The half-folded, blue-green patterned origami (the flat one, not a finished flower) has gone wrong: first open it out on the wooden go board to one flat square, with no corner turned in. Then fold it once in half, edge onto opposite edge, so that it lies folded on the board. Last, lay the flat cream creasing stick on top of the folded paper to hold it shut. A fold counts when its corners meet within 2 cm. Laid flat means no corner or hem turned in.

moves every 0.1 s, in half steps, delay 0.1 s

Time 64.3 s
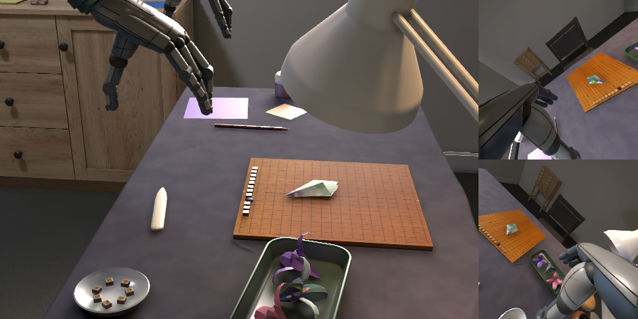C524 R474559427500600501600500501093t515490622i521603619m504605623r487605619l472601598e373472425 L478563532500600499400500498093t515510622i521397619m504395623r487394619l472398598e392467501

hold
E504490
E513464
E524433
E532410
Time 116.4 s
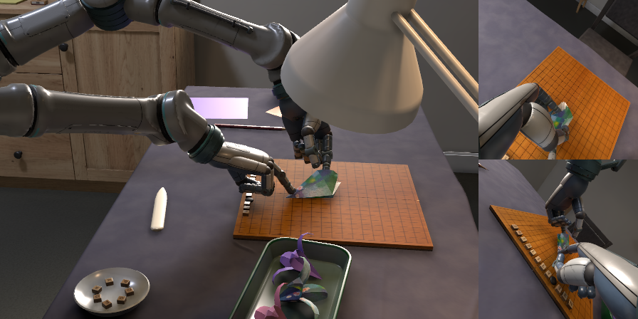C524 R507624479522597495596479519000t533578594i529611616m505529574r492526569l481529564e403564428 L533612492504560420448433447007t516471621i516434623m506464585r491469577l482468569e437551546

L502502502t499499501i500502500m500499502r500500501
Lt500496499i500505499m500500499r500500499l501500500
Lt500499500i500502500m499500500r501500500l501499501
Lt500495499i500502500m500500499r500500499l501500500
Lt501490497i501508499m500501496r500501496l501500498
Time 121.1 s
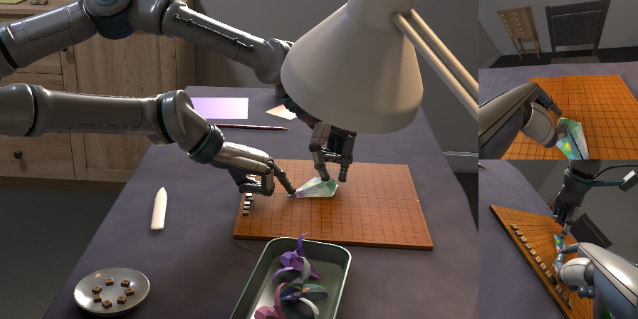C524 R507624479522597495596479519000t533578594i529611616m505529574r492526569l481529564e403564428 L540618495496587450406480474004t515469622i515436622m506464587r491469578l482468571e439555545

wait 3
Lt500495500i500503500
Lt500494500i501505499
Lt500494500
Lt500495500i501503500
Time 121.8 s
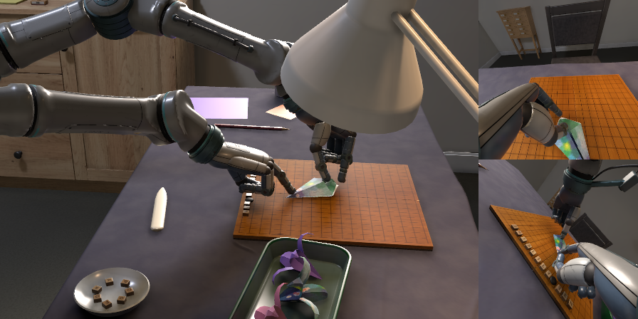C524 R507624479522597495596479519000t533578594i529611616m505529574r492526569l481529564e403564428 L540618495496587450406481474001t515467622i516437622m506464587r491469578l482468571e439555544

Lt500496500i499497501
Lt500496500
Lt500495499i500503499
Lt500495499
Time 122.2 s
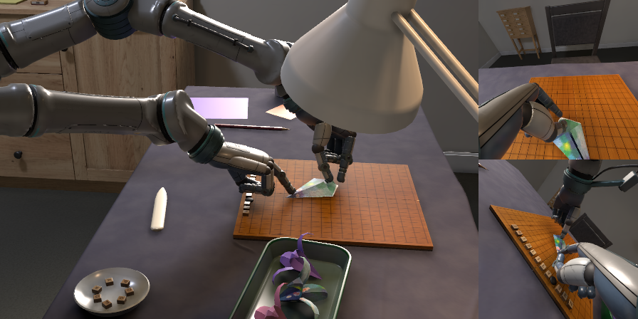C524 R507624479522597495596479519000t533578594i529611616m505529574r492526569l481529564e403564428 L540618495496587450406481474000t515461622i516438622m506464587r491469578l482468571e439555544

Lt500495499i501503499
Li499495501
Lt499495500i499493502
hold
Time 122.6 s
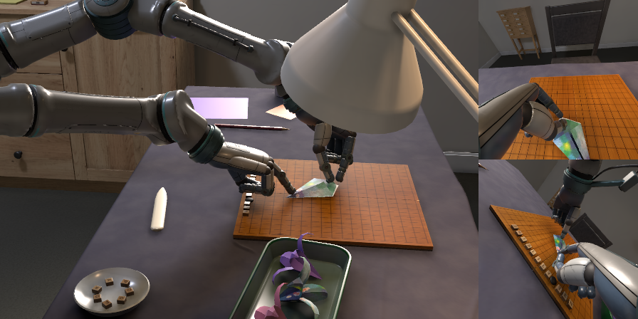C524 R507624479522597495596479519000t533578594i529611616m505529574r492526569l481529564e403564428 L540618495496587450406481474000t516459622i517442621m506463588r491469578l482468571e439555544

Lt499499499i500499500
Li500504499m500501499
Li500502500
Li500499500
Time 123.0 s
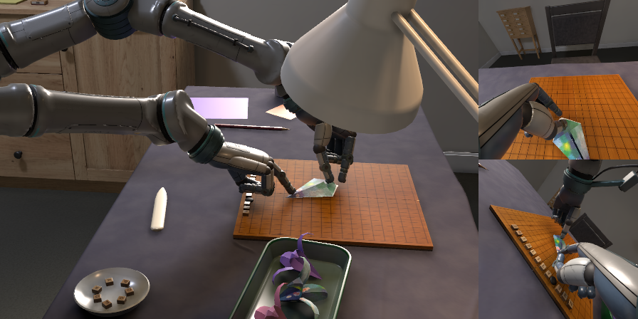C524 R507624479522597495596479519000t533578594i529611616m505529574r492526569l481529564e403564428 L540618495496587450406481474000t516460623i516438622m506463588r491469578l482468571e439555544

Lt500499499
Li501503499
hold
Lt499500500i500501500
Li499495501
hold
Li500503500
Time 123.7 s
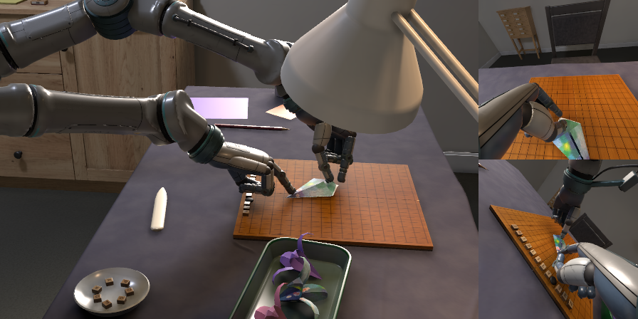C524 R507624479522597495596479519000t533578594i529611616m505529574r492526569l481529564e403564428 L540618495496587450406481474000t515461622i516437622m506463587r491469578l482468571e439555544

hold
hold
Li501505499
hold
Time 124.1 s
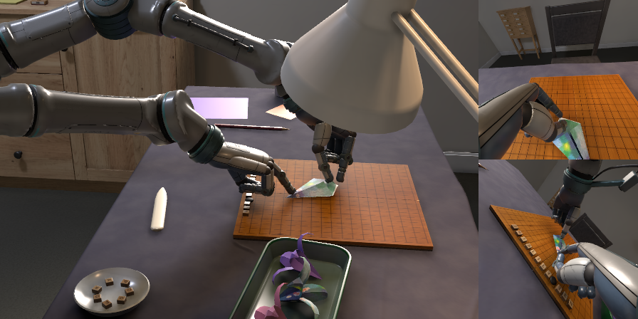C524 R507624479522597495596479519000t533578594i529611616m505529574r492526569l481529564e403564428 L540618495496587450406481474000t515461622i516441622m506463587r491469578l482468571e439555544

Li501504499
Li501504499
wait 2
Li500503499
Li500503499
Li500503499
hold
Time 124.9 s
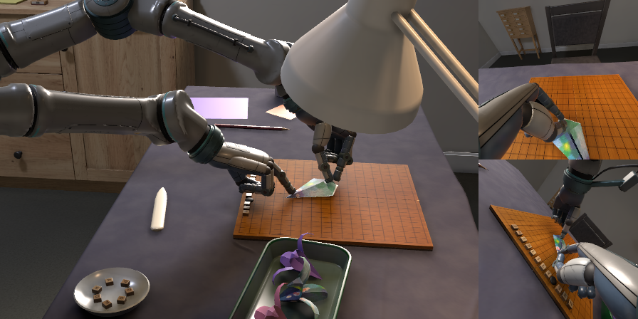C524 R507624479522597495596479519000t533578594i529611616m505529574r492526569l481529564e403564428 L540618495496587450406481474000t515461622i518448620m506463587r491469578l482468571e439555544

Lt500499499
L498496500t500496499i500501500r500500499
L498492498t501490496i501505498m500501497r500501497l501500498
L498490498t502484494i502512496m500502496r500501496l502501496
L498490498t502481492i503516493m500502496r500501496e498500506
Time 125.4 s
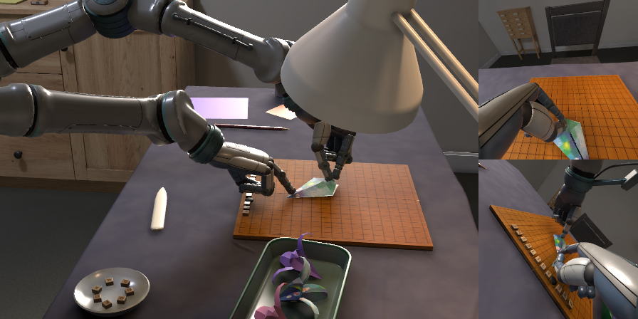C524 R507624479522597495596479519000t533578594i529611616m505529574r492526569l481529564e403564428 L539617495496587450406481474000t515460622i518449619m506464586r491469577l482468569e438555545

L496492500m501502496r500501496l502501496
L496492500t502480492i503515493m501502496r500501496l502501496
Lt501491498i501503499m500502496r500501496l501501496
Lt500496499i500498500m500502496r500501496l500500498
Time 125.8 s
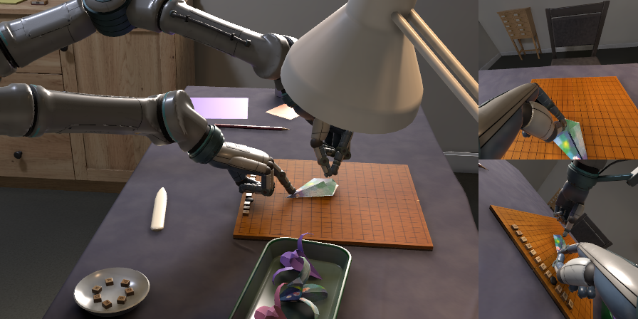C524 R507624479522597495596479519000t533578594i529611616m505529574r492526569l481529564e403564428 L539615495496587450406481474000t515460622i518451619m506464584r492470573l484470564e438554546

Lt500497499i500497500r500500498l500499501
Lt500494498i500502499r500499500l500499503
Lm500502496r500499500
Lt500494498r500500499l500499501
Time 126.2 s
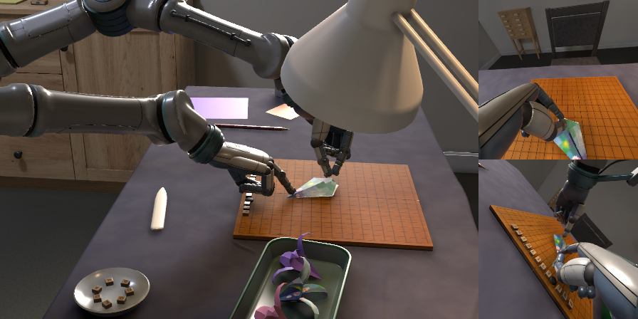C524 R507624479522597495596479519000t533578594i529611616m505529574r492526569l481529564e403564428 L539615494496587450406481474000t515460622i518448620m506465583r492470572l483469563e438554546

Lt500504500i499490503m500499503r500499503l499499504
L502498500502500504500t500515500i498482504m500499503
L504496500503502508500m500499503
L504496500503502510500m500499502r499499503l500499502
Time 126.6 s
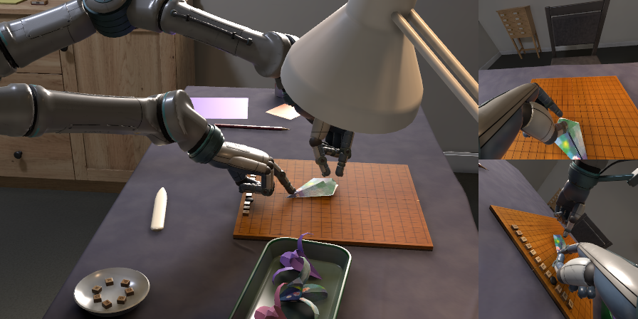C524 R507624479522597495596479519000t533578594i529611616m505529574r492526569l481529564e403564428 L539614495494587451406479474003t515468622i516436623m506464585r492469575l482469567e438554545

L504496502501502510500l500499502
L504496502501500510500t500501500i499500500l500499502
L504496502503502510500r500500501
L504496500503502510500l500500501
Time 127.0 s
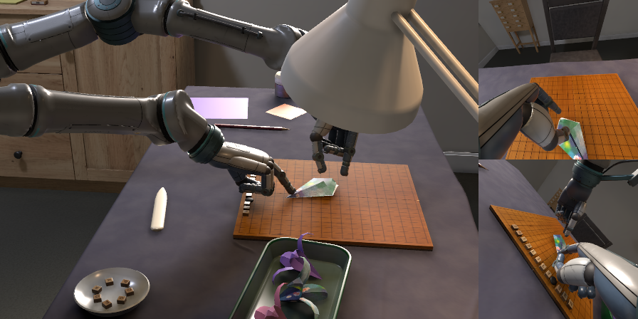C524 R507624479522597495596479519000t533578594i529611616m505529574r492526569l481529564e403564428 L539614495488587452407473474013t515474622i515431623m506463586r491468578l482468569e440557541

L504496500503502510500
L504496502503502510500l501500501
L502498500503502510500
L500504500
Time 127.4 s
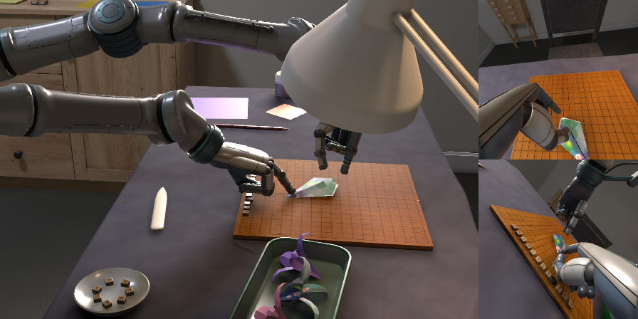C524 R507624479522597495596479519000t533578594i529611616m505529574r492526569l481529564e403564428 L540613495479587455410465475012t515474622i515431623m506463586r491468578l482468570e442561534

L498512498l500500501
L496518500
L496518500
L498512500
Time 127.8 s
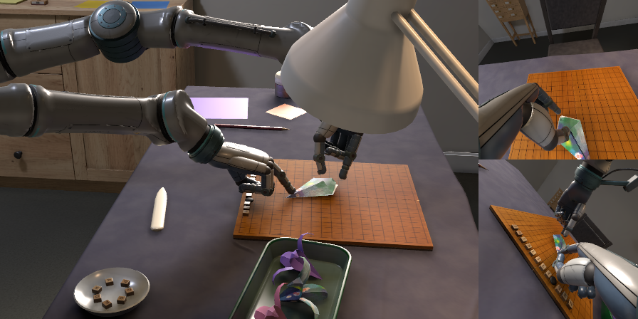C524 R507624479522597495596479519000t533578594i529611616m505529574r492526569l481529564e403564428 L539615495478587455410464475012t515474622i515431623m506463586r491468579l482468570e443563532

hold
hold
L500500500
L498500498
L496500498
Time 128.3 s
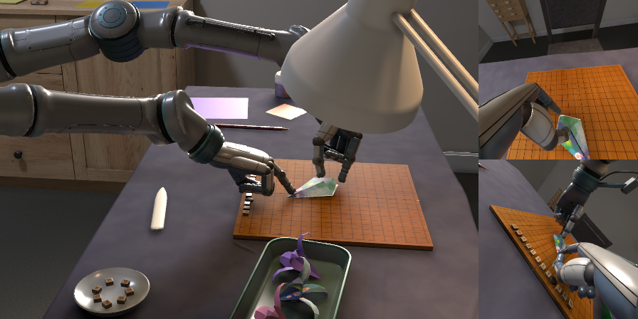C524 R507624479522597495596479519000t533578594i529611616m505529574r492526569l481529564e403564428 L539617495478587455410464475012t515474622i515431623m506463586r491468579l482468570e443563533

L494500498
L494502498
L494502498
L494500498
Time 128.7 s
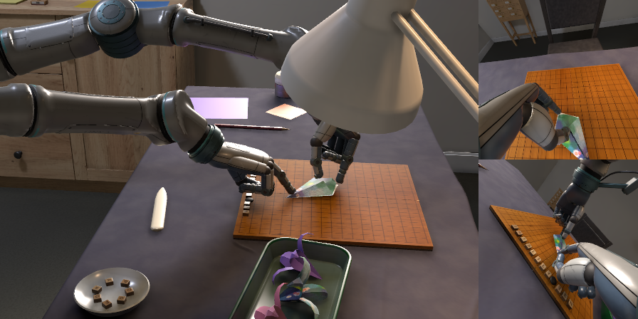C524 R507624479522597495596479519000t533578594i529611616m505529574r492526569l481529564e403564428 L538617494478587455410464475012t515474622i515431623m506463586r491468579l482468570e442562534

hold
L494500498
L494502498
L494500500
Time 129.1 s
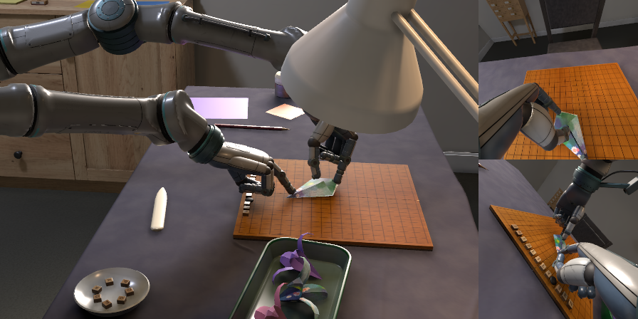C524 R507624479522597495596479519000t533578594i529611616m505529574r492526569l481529564e403564428 L537617494478587455410464475012t515474622i515431623m506463586r491468579l482468570e442560536

hold
hold
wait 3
L504502500t500496499i500504499
L508502501t501492498i501509499m500501498r500501497l501500499
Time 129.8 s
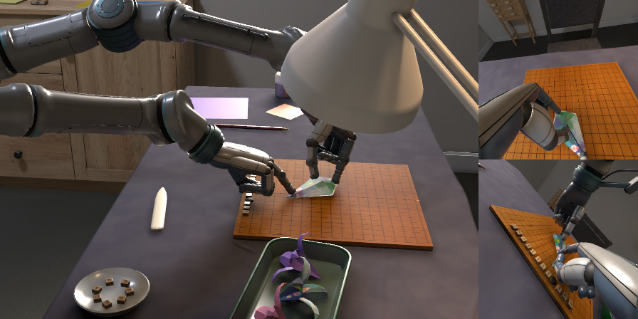C524 R507624479522597495596479519000t533578594i529611616m505529574r492526569l481529564e403564428 L536617494478587455410464475012t515474622i515431623m506463586r491468579l482468570e441559537

L510502499t500497499i500503499m500501500r500500499l501500500
L508504497t501493498i501507499m500501498r500501497l501500499
Lt501489496i502512497m500502496r500501496l501501497
Lt501486495i502515496l502501496
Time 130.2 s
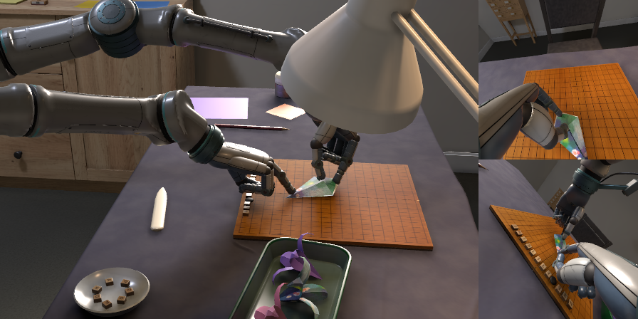C524 R507624479522597495596479519000t533578594i529611616m505529574r492526569l481529564e403564428 L538617494478587455410464475003t515469621i516438622m506464586r491469578l482468569e442562534

Lt501487496i502513496m501502496r500501496l502501496
Lt500494500i501505499m501501496r500501496l502500496
Lt500497501i501502500m500501496r500501496l501501496
Lm500501496r500501496l501501496
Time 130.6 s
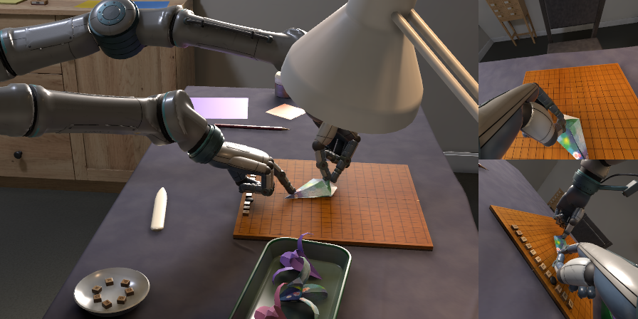C524 R507624479522597495596479519000t533578594i529611616m505529574r492526569l481529564e403564428 L538617494478587455410464475000t516459619i517446620m507466580r492470573l484469564e443562534

Lt500497501i500503499m500501496r500501496l500500498
Lt500498501i500502500m500500497l500499500
Lt499499501i499501500m500499500r500499498l500499503
Lm500499503r500499501l500499504
Lt499506501i499494501m500500508r500500506l500500506
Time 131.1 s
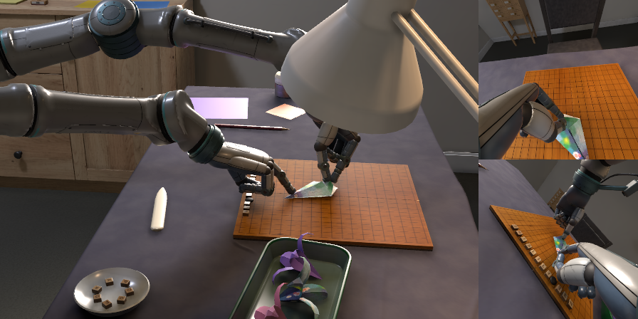C524 R507624479522597495596479519000t533578594i529611616m505529574r492526569l481529564e403564428 L538617494478587455410464475000t516459621i517446621m507467576r492471569l483469561e442562534

Lt500510501i499490502m500500508r500500506l499500504
Lm500499506l500500505
Lt500502500i499493501m500497505r499498503l499498505
Lt500493500i500501500
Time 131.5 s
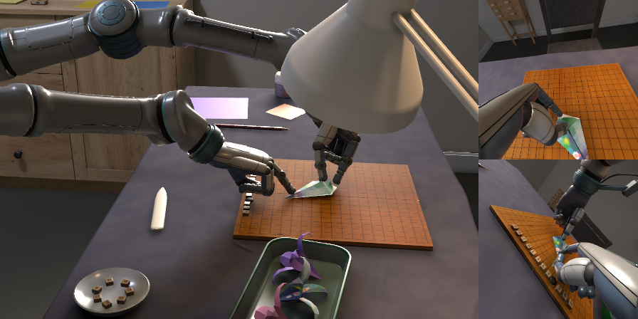C524 R507624479522597495596479519000t533578594i529611616m505529574r492526569l481529564e403564428 L538617494478587455410464475000t515467622i516437622m507466584r492471576l482469566e442562534

Lt500493500i500501500
Lt500494500
Lt499495499i500504499
Lt499495499
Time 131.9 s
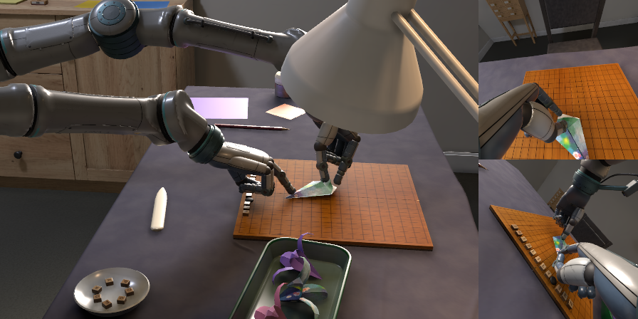C524 R507624479522597495596479519000t533578594i529611616m505529574r492526569l481529564e403564428 L538617494478587455410464475000t516461622i516437622m507464587r491469578l482468570e442562534

hold
Lt500496500i500497501
Li499495501
Li500497501
Li500503499
hold
Li500501500
Li499496501
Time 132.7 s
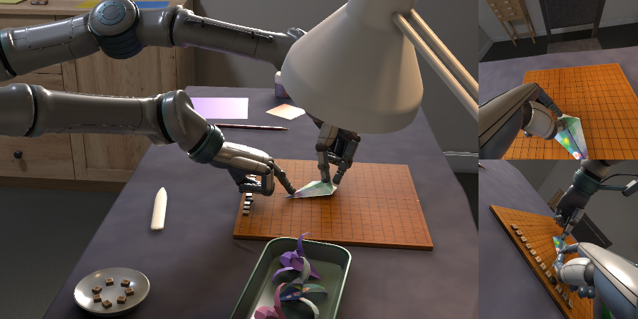C524 R507624479522597495596479519000t533578594i529611616m505529574r492526569l481529564e403564428 L538617494478587455410464475000t516460623i516439622m506463588r491469578l482468570e442562534

hold
Li500503500
hold
Li501505499
Li501505499
L500496500
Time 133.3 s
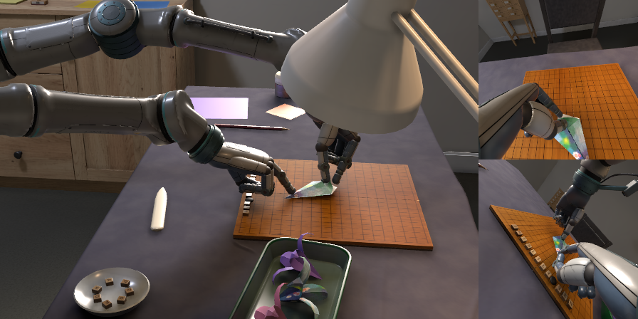C524 R507624479522597495596479519000t533578594i529611616m505529574r492526569l481529564e403564428 L538617494478587455410464475000t516460623i516441622m506463588r491469578l482468570e442562534

L500492500
L498488500i500504499
L498488500t500493497m500501498r500500499l501500500
L498488500t500491497i501504499m500502496r501501496l501501498
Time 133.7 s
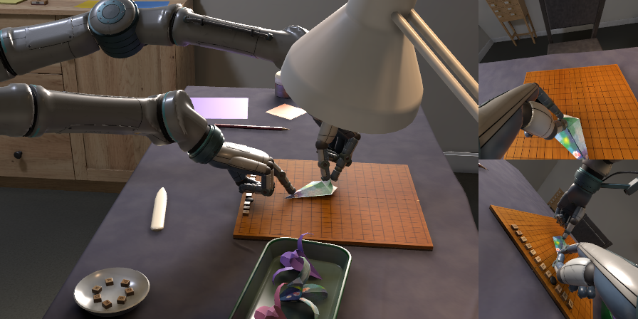C524 R507624479522597495596479519000t533578594i529611616m505529574r492526569l481529564e403564428 L538616494478587455410464475000t516460623i517445621m506463588r491469578l482468570e442561534

L498488498m500502496l501501496
L498492500m500502496r500501496
Li500503499m500502496r500501496l501500497
L500500500m500502496r500501496
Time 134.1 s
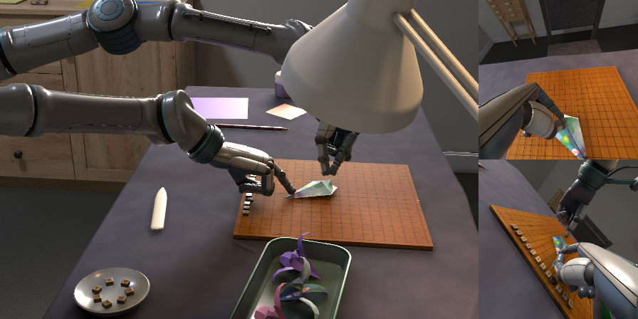C524 R507624479522597495596479519000t533578594i529611616m505529574r492526569l481529564e403564428 L538614493478587455410464475000t516459623i518447620m506463586r492469575l482469567e442560534

Lm500502496r500501496
Lm500502496r500500497l501500499
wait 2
L502500502500500498500t500495498i501502500r500500499l500500501
L502500502500500494500t499502499i499497501m500501500r500500503l500500503
